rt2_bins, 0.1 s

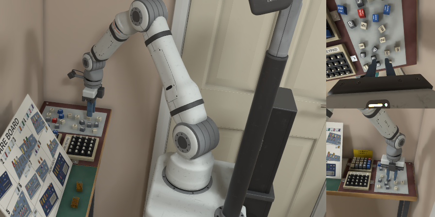R 469 -338 55, 0 0 -100, -3 -100 0, 24. Base. Camera 119 1109 977, 4 -86 -51, -98 -12 13

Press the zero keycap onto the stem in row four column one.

0 130 123 125 128 128 128 199 128 128 128
